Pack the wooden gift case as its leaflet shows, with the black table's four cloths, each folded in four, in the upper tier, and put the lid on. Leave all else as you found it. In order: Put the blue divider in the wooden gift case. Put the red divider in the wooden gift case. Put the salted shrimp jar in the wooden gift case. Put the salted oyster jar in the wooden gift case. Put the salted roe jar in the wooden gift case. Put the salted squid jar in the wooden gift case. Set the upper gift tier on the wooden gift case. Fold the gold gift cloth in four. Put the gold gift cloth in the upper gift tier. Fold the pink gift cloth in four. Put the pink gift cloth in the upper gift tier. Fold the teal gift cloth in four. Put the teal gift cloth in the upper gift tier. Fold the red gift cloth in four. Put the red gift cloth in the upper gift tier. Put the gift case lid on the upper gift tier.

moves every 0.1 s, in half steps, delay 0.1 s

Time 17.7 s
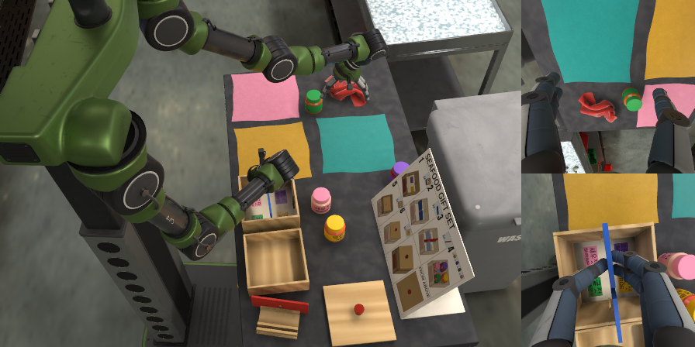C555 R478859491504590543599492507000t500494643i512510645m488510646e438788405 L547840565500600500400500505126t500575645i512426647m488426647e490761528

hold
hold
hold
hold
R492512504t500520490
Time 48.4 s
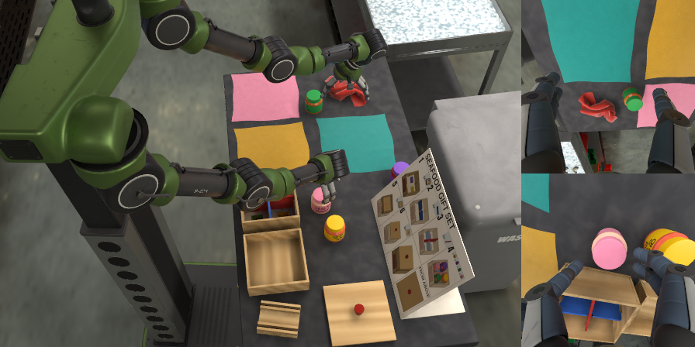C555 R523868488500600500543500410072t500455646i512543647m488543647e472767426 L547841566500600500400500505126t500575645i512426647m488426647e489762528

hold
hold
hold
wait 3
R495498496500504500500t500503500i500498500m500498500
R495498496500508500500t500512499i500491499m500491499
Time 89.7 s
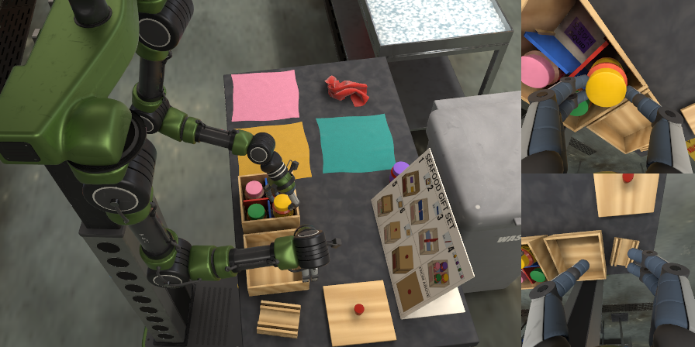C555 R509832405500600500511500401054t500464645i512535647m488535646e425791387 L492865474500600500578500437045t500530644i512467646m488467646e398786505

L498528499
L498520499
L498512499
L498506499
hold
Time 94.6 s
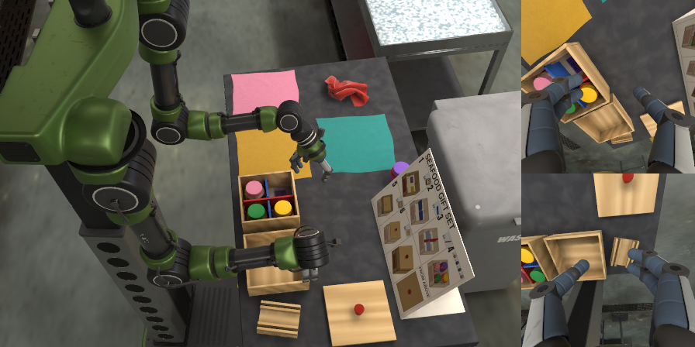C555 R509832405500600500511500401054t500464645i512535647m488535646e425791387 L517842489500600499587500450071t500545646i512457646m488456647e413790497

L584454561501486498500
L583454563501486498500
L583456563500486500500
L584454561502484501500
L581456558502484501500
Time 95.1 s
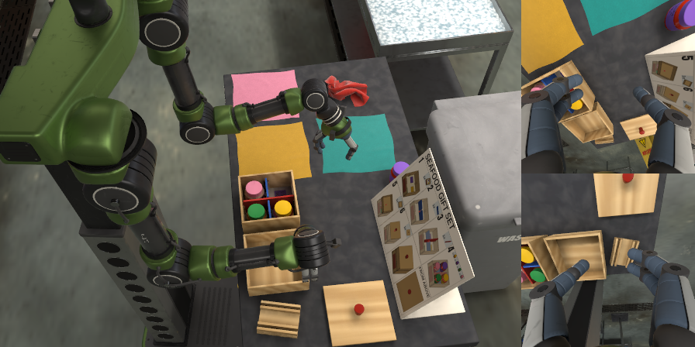C555 R509832405500600500511500401054t500464645i512535647m488535646e425791387 L535833501500600499592500460071t500545646i512457646m488456647e432791498

L567462548501488498500
L548472537501492498500
L525484520
L510490508
hold
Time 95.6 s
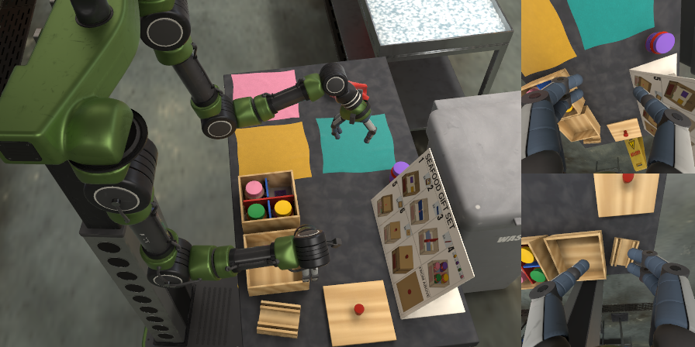C555 R509832405500600500511500401054t500464645i512535647m488535646e425791387 L548827510500600500594500467071t500545646i512457646m488456647e447789501

L498498499
hold
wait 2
R498502499 L498502499
R498512499e502514501 L498512499e502512501
R496528499e502530501 L498526499e502528501
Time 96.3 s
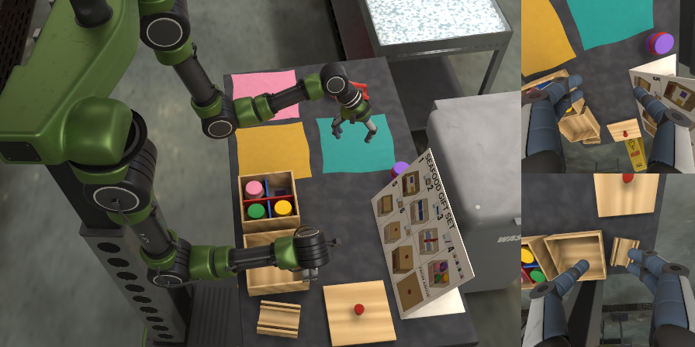C555 R509832405500600500511500401054t500464645i512535647m488535646e425791387 L548827510500600500594500467071t500545646i512457646m488456647e448789501

R496546499e502546501 L498544499e502544501
R498560499e500552500 L498558499e500552500
R498562499e502554501 L498562499e500554500
R498560499e502554501 L498560499e500554500
R497554501e502554501 L498554499e502554501
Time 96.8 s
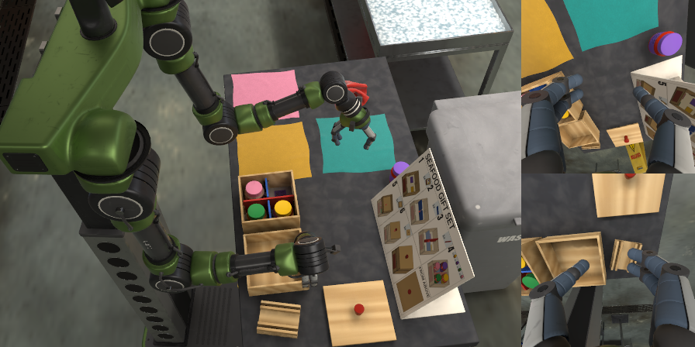C555 R509841405500600500511500401054t500464645i512535647m488535646e425800387 L548835510500600500594500467071t500545646i512457646m488456647e448798501

R497554501e502554501 L497552501e502554501
R498552499e502554501 L497550501e502554501
R498552499e502554501 L498550499e502554501
R498552499e503554499 L498550499e502554501
R498550499e502554501 L498552499e502554501
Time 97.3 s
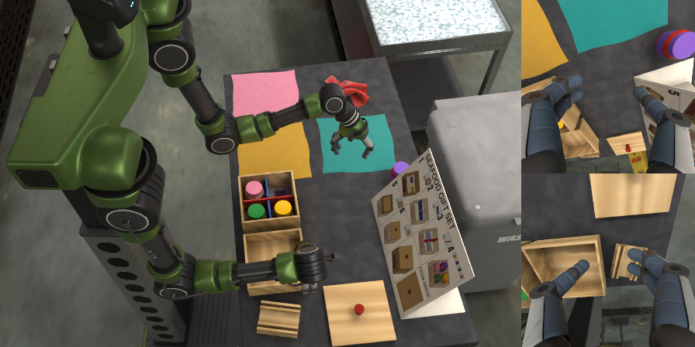C555 R509854405500600500511500401054t500464645i512535647m488535646e425811387 L548848510500600500594500467071t500545646i512457646m488456647e447809501

R498546499e504554500 L498548499e502552501
R498536499e504552500 L498538499e504550501
R498522499
hold
hold
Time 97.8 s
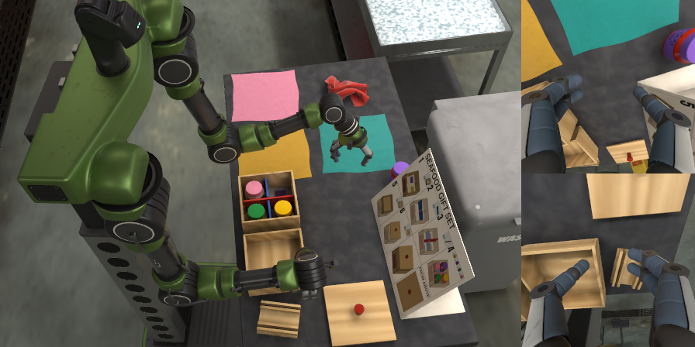C555 R508863405500600500511500401054t500464645i512535647m488535646e425822387 L548858510500600500594500467071t500545646i512457646m488456647e448820501

hold
hold
L506502500500498500500
L521502501
L546504502500496500500
L567506503500496500500
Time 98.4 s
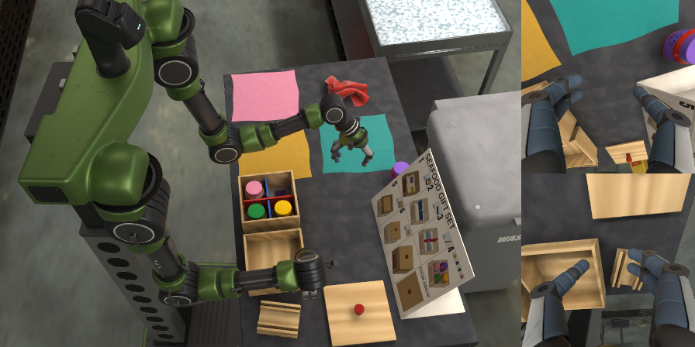C555 R508863405500600500511500401054t500464645i512535647m488535646e425822387 L549858510500600500595500467071t500545646i512457646m488456647e449820501

L585508506500494500500
L596508506500494500500
L600508505500494500500
L602508506501494498500
L602508508501494498500
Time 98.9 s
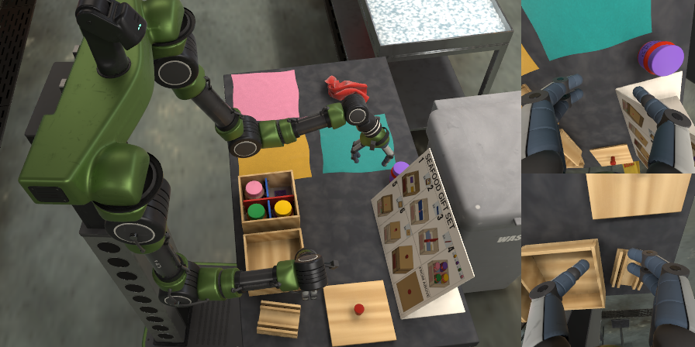C555 R509863405500600500511500401054t500464645i512535647m488535646e425822387 L567860510499600500596501471071t500545646i512457646m488456647e466814503

L598508506501494498500
L586512504501494498500
L570514502
L548520503
L529522502501498498500
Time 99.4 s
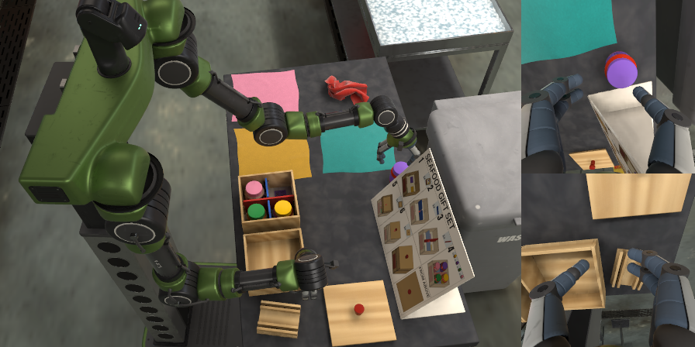C555 R509863405500600500511500401054t500464645i512535647m488535646e425822387 L586862511499600500597501475071t500545646i512457646m488456647e485803505

L515524501
L508522501
L504518501
L504512501
hold
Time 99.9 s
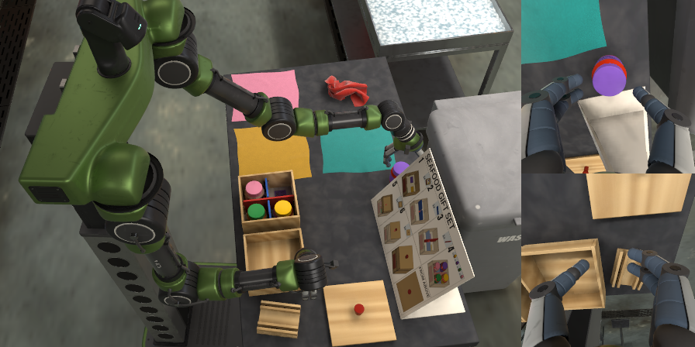C555 R508863405500600500511500401054t500464645i512535647m488535646e425822387 L592868512500600500597500476071t500545646i512457646m488456647e490799505

hold
L498498499
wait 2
L498500499t500498500i500502500m500502500
L498502499t500488499i500510500m500509500
L498506499t500497500i500503500m500503500
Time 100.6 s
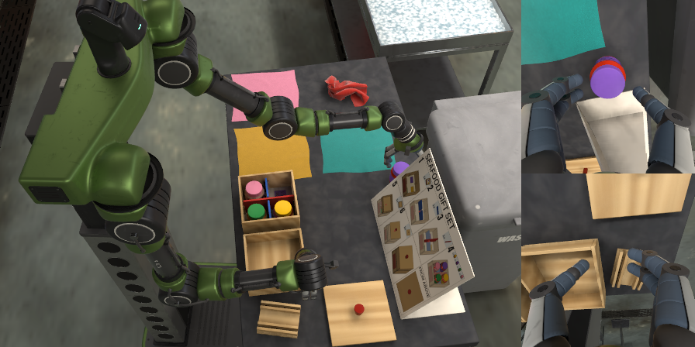C555 R509863405500600500511500401054t500464645i512535647m488535646e425822387 L592869512500600500597500476069t500544646i512457646m488457647e490798505

L498510499t500486498i500512499m500512499
L497516497t500503500i500498500m500499500
L499518497
L499516497
L498514499m500497500
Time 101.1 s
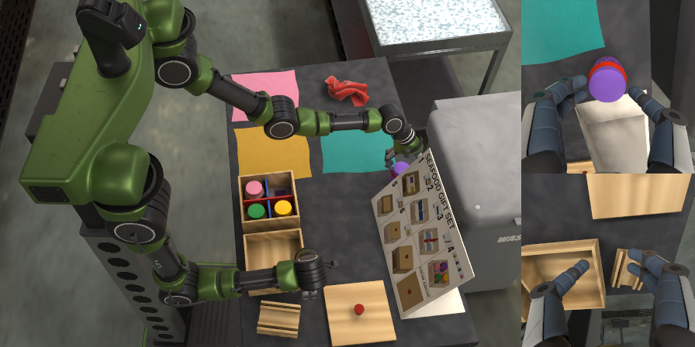C555 R509863405500600500511500401054t500464645i512535647m488535646e425822387 L593872512500600500597500476060t500539645i512462646m488462647e491798505

L498510499
L498506499
hold
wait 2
Lt500495500i500505500m500505500
hold
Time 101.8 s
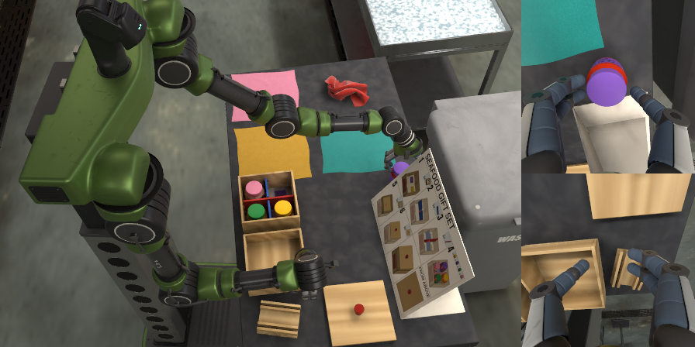C555 R509863405500600500511500401054t500464645i512535647m488535646e425822387 L593874511500600500597500476063t500541645i512460646m488460646e492797505

Lt500495500i500505500m500505500
Lt500495500i500505500m500505500
Lt500495500i500505500m500505500
Lt500495500i500500501m500505500
Lt500496499i500503499
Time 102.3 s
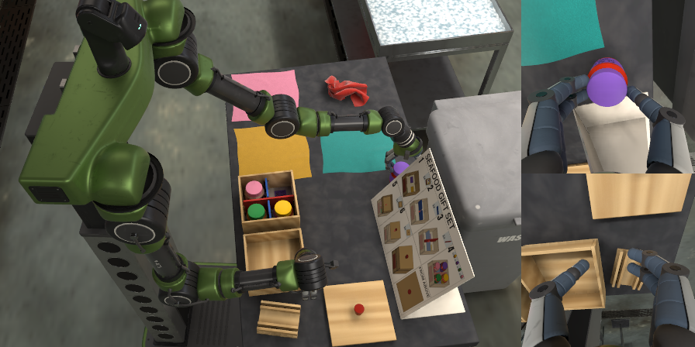C555 R509863405500600500511500401054t500464645i512535647m488535646e425822387 L593874512500600500597500476050t500534645i512466647m488466647e492797505

Lt500485496i500513497m500512497
Lt500475492i500522495m500520495
Lt500472490i500523494m500523494
Lt500472490i500524494m500524494
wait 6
L499496497
hold
hold
R498496499 L496492499
R498486499e504488500 L496482499e502486501
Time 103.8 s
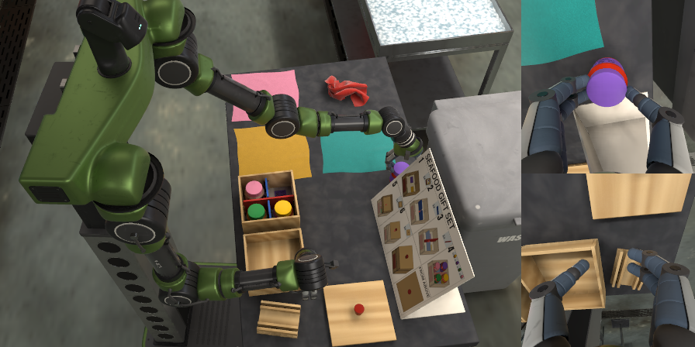C555 R509863405500600500511500401054t500464645i512535647m488535646e425822387 L593874511500600500597500476046t500531644i512467646m488468646e492796505

R498470499e504472500 L496466499e502470501
R498452499e504456500 L498448499e504454501
R496438499e506450500 L498434499e500450500
R496440499e506448500 L496434499e502448501
R496440499e506448500 L496436499e502446501
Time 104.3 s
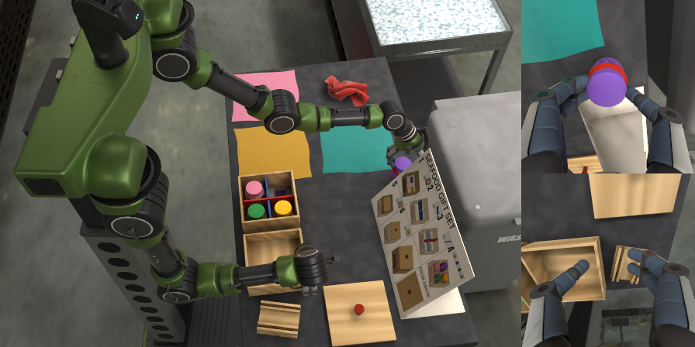C555 R509855405500600500511500401054t500464645i512535647m488535646e425817387 L593866511500600500597500476046t500531644i512467646m488468646e492791505

R498446499e504448500 L496442499e504444501
R498446499e504448500 L498444499e504444501
R498450499e504448500 L498448499e506444502
R498448499e504448500 L498446499e506444502
R498448499e504448500 L498446499e504444501
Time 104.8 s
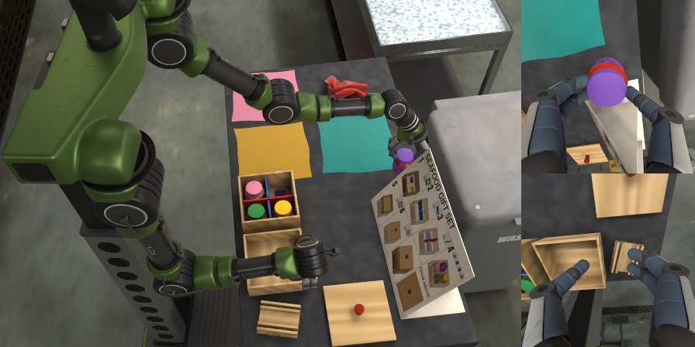C555 R509844405500600500511500401054t500464645i512535647m488535646e425805387 L593854511500600500597500476046t500531644i512467646m488468646e491781505

R498448499e504448500 L498444499e504444501
R496450499e504448500 L496448499e504444501
R496458499e502448501 L496454499e508442503
R496472499e502458501 L496468499e508450503
hold
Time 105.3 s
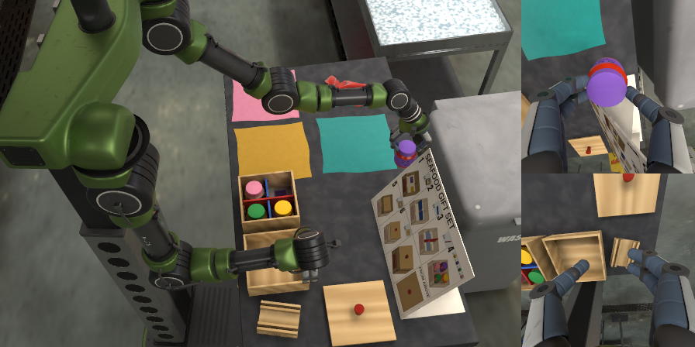C555 R509833405500600500511500401054t500464645i512535647m488535646e425794387 L593844511500600500597500476046t500531644i512467646m488468646e491770505

hold
hold
hold
hold
hold
L484496498500502500500
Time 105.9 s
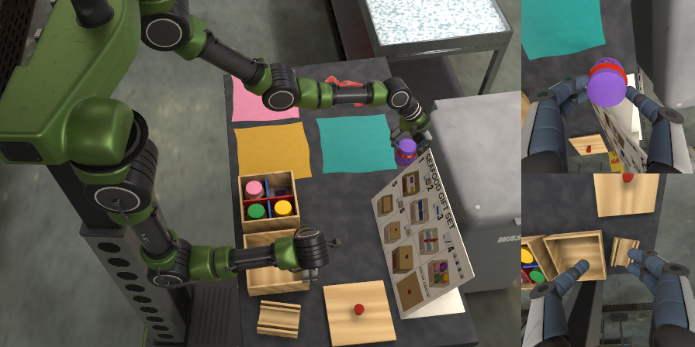C555 R509833405500600500511500401054t500464645i512535647m488535646e425791387 L593843511500600500597500476046t500531644i512467646m488468646e492766505

L468496495500504500500
L440498491500508500500
L414500485500510500500
L394502482500512500500
L384502481500514500500
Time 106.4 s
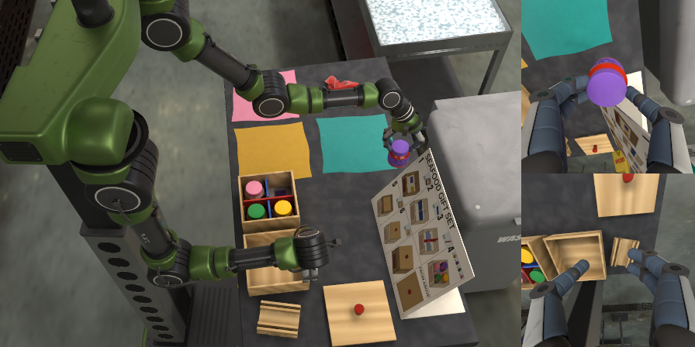C555 R509833405500600500511500401054t500464645i512535647m488535646e425791387 L585843510500600500596500473046t500531644i512467646m488468646e483774504

L380502479500514500500
L378502478500514500500
L378502478500514500500
L378502478499516502500
L377502480499516502500
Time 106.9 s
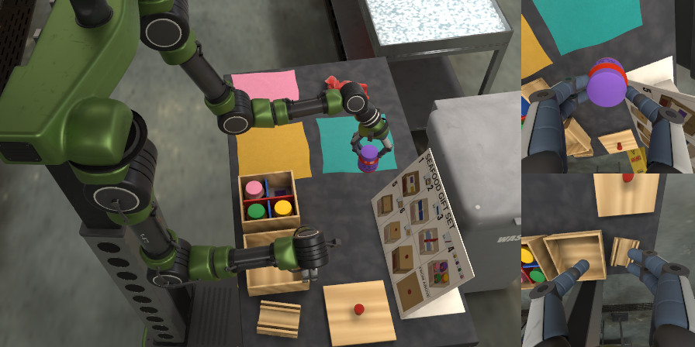C555 R508833405500600500511500401054t500464645i512535647m488535646e425791387 L560844507501600500593499463046t500531644i512467646m488468646e457787501

L378502478499514502500
L377504480500514500500
L380504479500514500500
L380504479500514500500
L380502479499514502500
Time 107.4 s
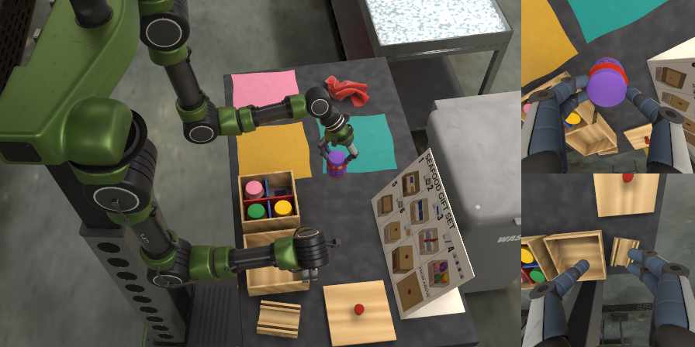C555 R508833405500600500511500401054t500464645i512535647m488535646e425791387 L534845503501600500588499453046t500531644i512467646m488468646e432791498

L378502478499514502500
L379502481499514502500
L382504480500514500500
L387504482500514500500
L403508481500512500500
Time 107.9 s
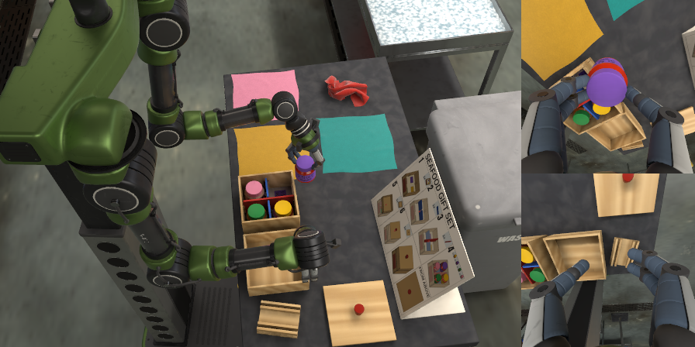C555 R508833405500600500511500401054t500464645i512535647m488535646e425791387 L508846499501600500583499444046t500531644i512467646m488468646e408789494

L418510485499510502500
L439514486499508502500
L455516490499508502500
L471514492
L481508495
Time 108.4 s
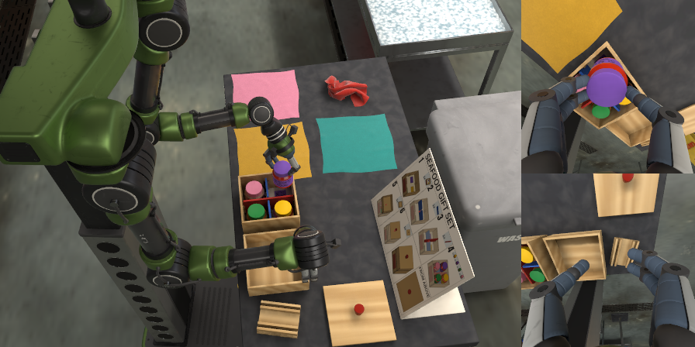C555 R508832404500600500511500401054t500464645i512535647m488535646e425791387 L492849496500600500578500438046t500531644i512467646m488468646e394785490

L489504496
hold
hold
hold
hold
hold
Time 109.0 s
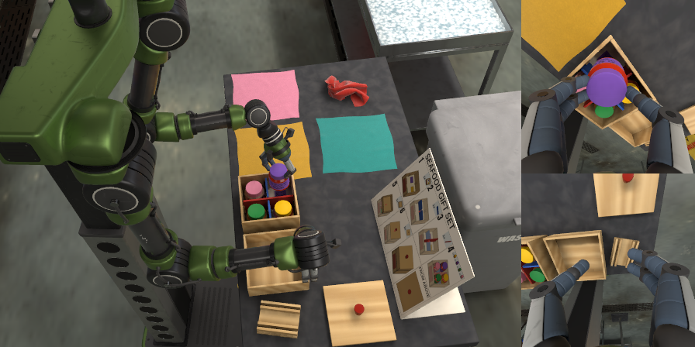C555 R509833405500600500511500401054t500464645i512535647m488535646e425791387 L489850496500600500578500437046t500531644i512467646m488468646e392784490

L497498501
hold
L497500501
Lt500473491i500525493m500524492
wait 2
L498504499
L498512499
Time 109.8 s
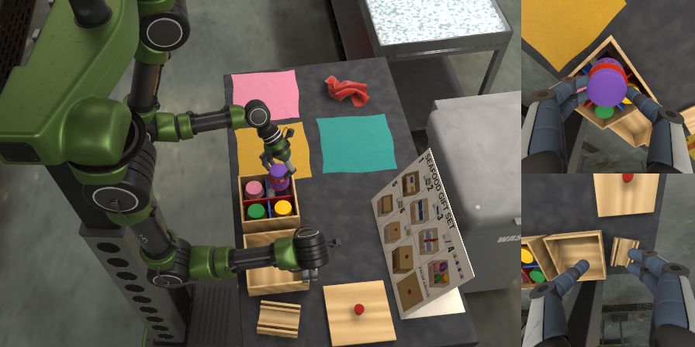C555 R509832405500600500511500401054t500464645i512535647m488535646e425791387 L489850496500600500578500437046t500531644i512468646m488468646e392784490

L499526497
L501538498
L499550497
L499556497501500498500
L499556497
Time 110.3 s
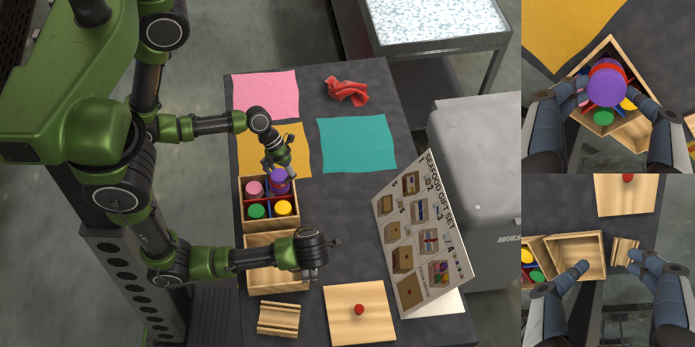C555 R509832405500600500511500401054t500464645i512535647m488535646e425791387 L490858495500600500578500437046t500531644i512468646m488468646e393784490

L501554498
L501544498
L499536497
L496526499
L498520499
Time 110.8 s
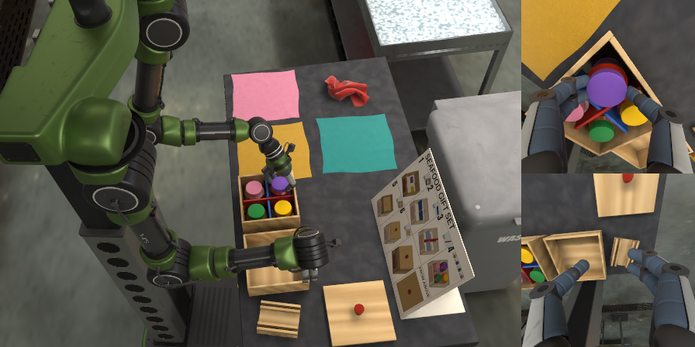C555 R509832405500600500511500401054t500464645i512535647m488535646e425791387 L490868495500600500578500437046t500531644i512468646m488468646e395785491

L498512499
L500506500
L497504501
hold
hold
L497502501t500479494i500518495m500518495
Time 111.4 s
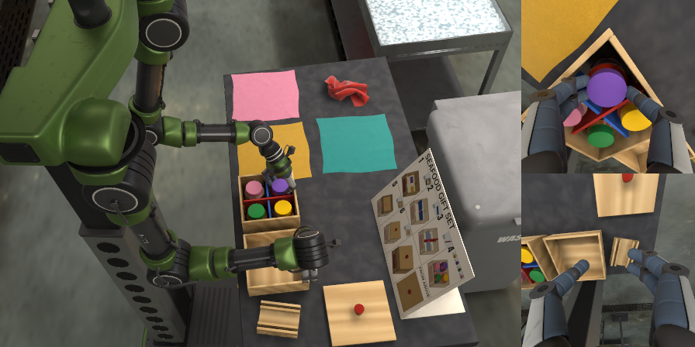C555 R508833404500600500511500401054t500464645i512535647m488535646e425791387 L490871495500600500578500437046t500531644i512468646m488468646e396786492

Lt500493499i500506499m500506499
Lt500501500i500499500m500499500
Lt500502500i500498500m500498500
Lt500502500i500496500m500497500
Li500497500
Li500496500
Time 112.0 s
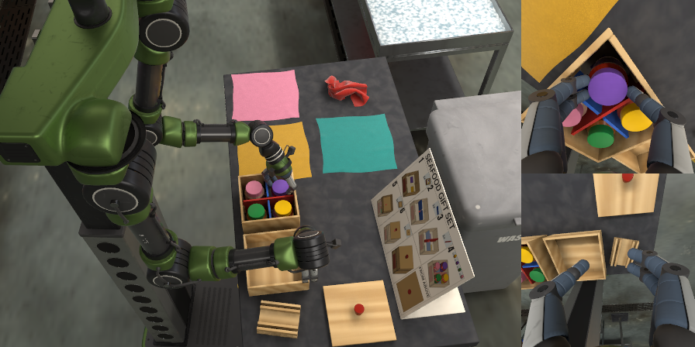C555 R508833404500600500511500401054t500464645i512535647m488535646e425791387 L490871495500600501578500437051t500535645i512467646m488466646e396786492

hold
Li500495500
hold
Li500494500
hold
Li500494500
Li500493500
hold
Li500492500
hold
L497498503i500492500
L497496503i500492500
L497490503i500491500
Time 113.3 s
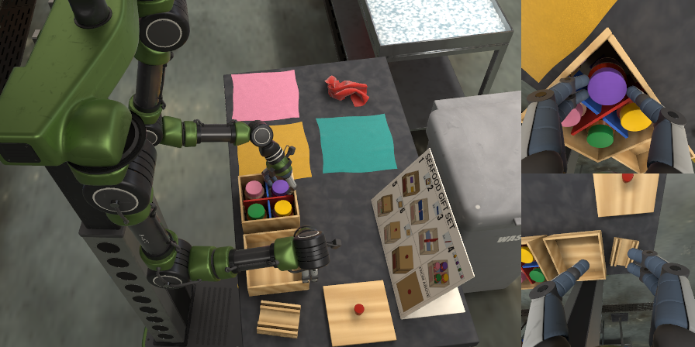C555 R509833404500600500511500401054t500464645i512535647m488535646e425791387 L490871494501600500578500437052t500535645i512466646m488465646e396786492

L495486502
L495482502
L497476501i500496500
L497468501i500498500
L498462499i500503500
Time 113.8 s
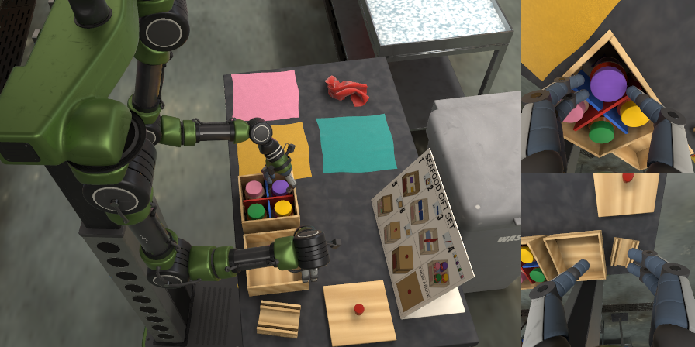C555 R508832405500600500511500401054t500464645i512535647m488535646e425791387 L490868495501600500578500437056t500535645i512458646m488465646e395785491

L498464499t500501500i500506500
L498470499
Lt500502500
Lm500499500
hold
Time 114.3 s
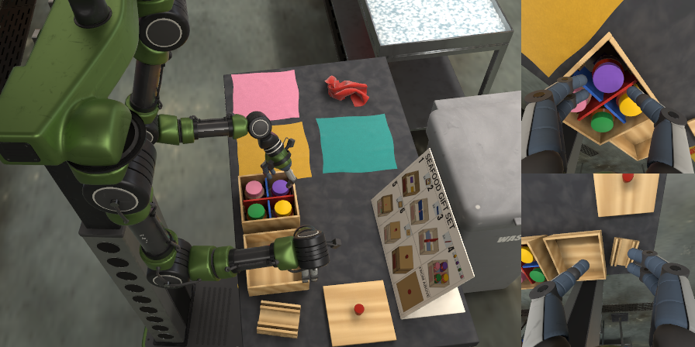C555 R508832405500600500511500401054t500464645i512535647m488535646e425791387 L490862495501600500578499437055t500536645i512463646m488465646e393785491

hold
R493508502t500508500i500492500m500492500 L501496496500502500500t500492500i500508500m500508500
R485518505t500512500i500488500m500488500 L505494491500506500500t500488500i500512500m500512500
R471538509t500512500i500488500m500488500 L513492483500514500500t500488500i500512500m500512500
R462556511t500503500i500497500m500498500 L519490477500520500500t500499500i500501500m500501500
R450572514t500511497i500491498m500491498 L524488470500524500500t500493498i500506499m500505499
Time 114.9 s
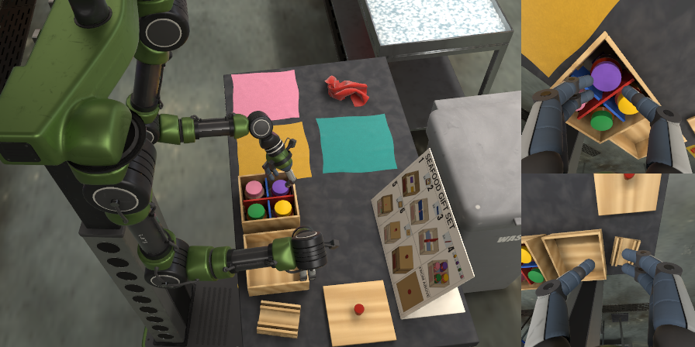C555 R507835405500600500511500401035t500474645i512526647m488525647e423791387 L491861494500600500575500434036t500527645i512473646m488474646e394785492

R445582516t500502500i500498500m500498500 L527486467500526500500t500498500i500503500m500503500
R443584515t500512496i500490497m500490497 L528486464500528500500t500497501
R445584516t500498502i500500501m500500501 L528486464499528502500t500499500i500502500
R450580514t500505499i500495499m500495499 L529486462499528502500t500487495i500511497m500510497
R456574509t500494503i500503502m500503502 L529490462500528500500t500497500i500502500m500502500
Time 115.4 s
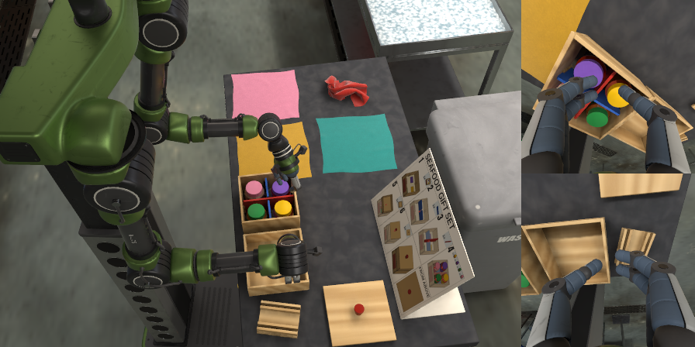C555 R497850408500600500511500401018t500483643i512518645m488518645e412791387 L496859487500600500563500422029t500523645i512477646m488478646e401787496

R464564504t500496501 L530494460500528500500t500490497i500508498m500508498
R474556501i500503501 L530500458498528499500t500506503i500496502m500496502
R479548499 L530506453498528499500
R483544500m500501500 L531508452498528499500
R485532499 L531510452500528500500
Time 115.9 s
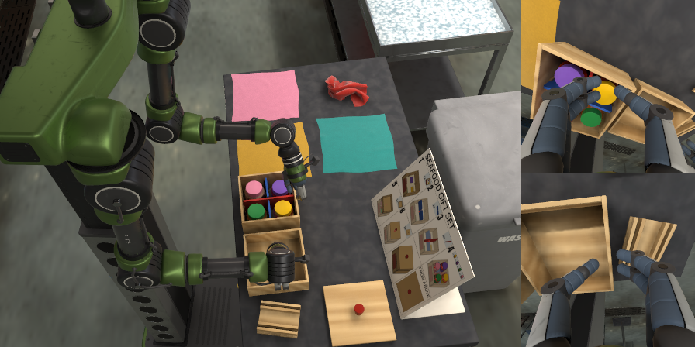C555 R489866410500600500511500401025t500478645i512520647m488520647e407790386 L503858478500600500544500410021t500519645i512481646m488481646e410790498

R492522499 L531510452500528500500
R494510500 L529510451500528500500
L529510451498528499500
L528508453498526499500
R498500499 L526508458497524501500
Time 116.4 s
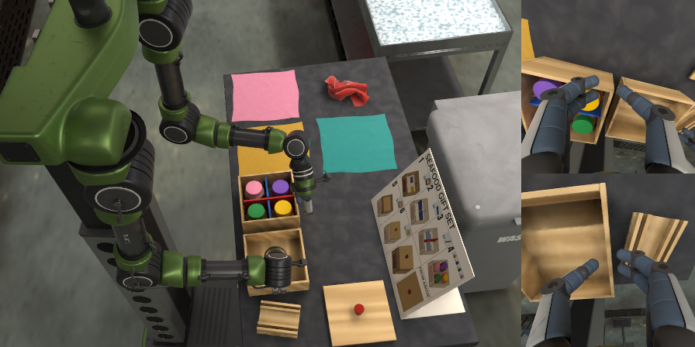C555 R487871410500600500511500401026t500478645i512521647m488521647e407790386 L510860467500600501524501403025t500522645i512479647m488479647e421791499

L521506467500520500500
L513504477500514500500
L505502487500508500500
hold
hold
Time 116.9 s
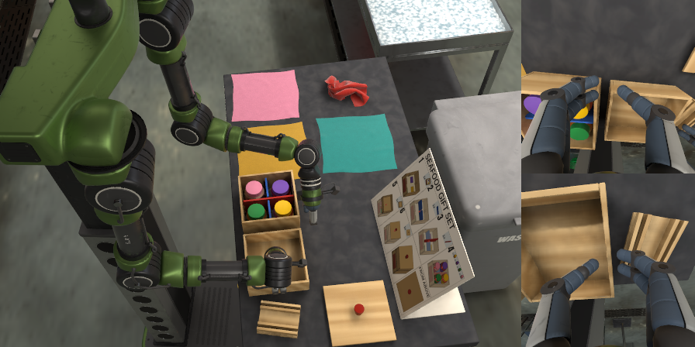C555 R488871410500600500511500401026t500478645i512521647m488521647e407790386 L514862460500600501511501401025t500522645i512479647m488479647e429791497

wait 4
R499498502
hold
hold
hold
R498504499m500499500
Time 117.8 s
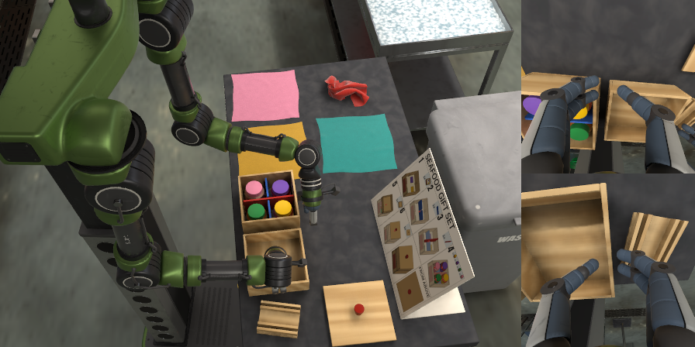C555 R488871410500600500511500401026t500478645i512521647m488521647e407790386 L514862460500600500510500401025t500522645i512479647m488479647e429791497

R498508499t500504499i500496499m500496499
R498518499t500502500i500498500m500498500
R498524499t500505499i500495499m500495499
R498530499498502499500t500499500i500501500m500500501
R498530499t500499500i500501500m500501500
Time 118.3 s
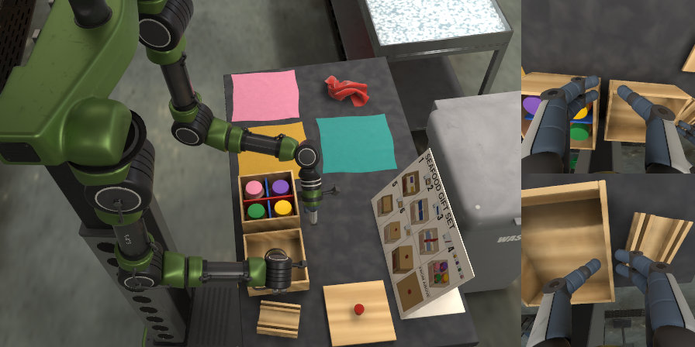C555 R488874410500600500511500401020t500481645i512518646m488518646e408790386 L514862460500600500510500401025t500522645i512479647m488479647e429791497

R498524499t500498501
R498516499500500500500
R498508499
hold
hold
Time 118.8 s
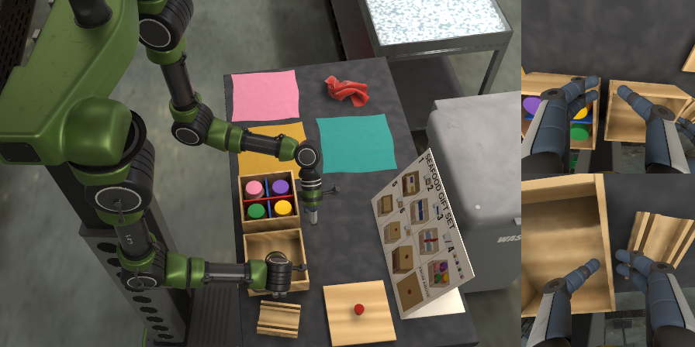C555 R487879410500600500510500400022t500480645i512519646m488519646e409791386 L514862460500600500510500401025t500522645i512479647m488479647e429791497

hold
Rt500505500i500496500m500495500
hold
Rt500505500i500496500
Rt500505500i500496500m500495500
Rt500505500i500496500m500495500
Rt500505500i500496500m500495500
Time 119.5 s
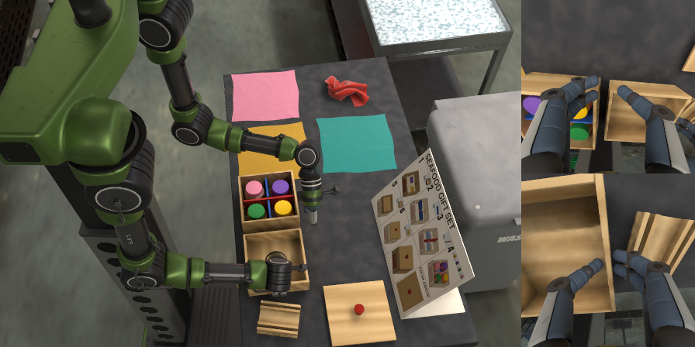C555 R488879410500600500510500400012t500485646i512514646m488514646e409791386 L514862460500600500510500401025t500522645i512479647m488479647e429791497

Rt500505500i500496500m500498500
Rt500505500i500496500m500500499
Rt500505498i500497499m500495498
Rt500514492i500489495m500487494
Rt500523485i500481490m500479490
Rt500525484i500479489m500477489
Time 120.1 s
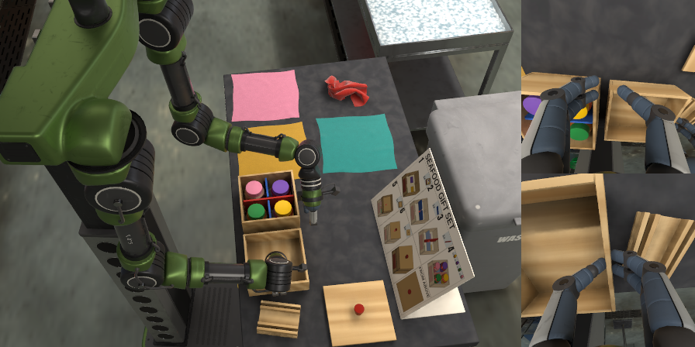C555 R487879410500600500510500400003t500491645i512511647m488511646e409791386 L514862460500600500510500401025t500522645i512479647m488479647e429791497

Rm500478490
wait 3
R504498501
R509498503
R518498509
R526498512
R536498513
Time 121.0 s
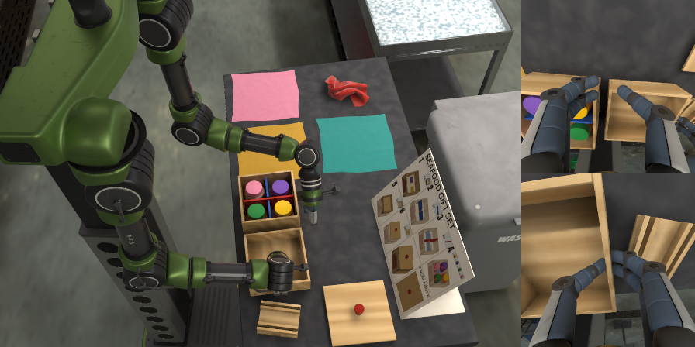C555 R489879410500600500510500400001t500492644i512510646m488510646e411791386 L514862460500600500510500401025t500522645i512479647m488479647e429791497

R544496514
R548496514
R551496512
R552498510
R552498509
